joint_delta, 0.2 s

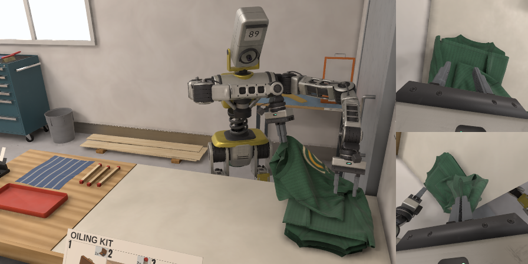R joints 104 4 -91 101 -97 83 -26, 397 91 1110, 34 12 -93, -76 -55 -35, 3. L joints 96 36 -113 63 -75 53 -4, 634 251 994, 34 -17 -93, -45 -89 0, 52. Torso joints 487. Base. Camera 1659 -362 1729, -91 8 -40, 10 99 -4

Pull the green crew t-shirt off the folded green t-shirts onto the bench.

R508498531543538526595497 L501500500501500500501500 B500500500
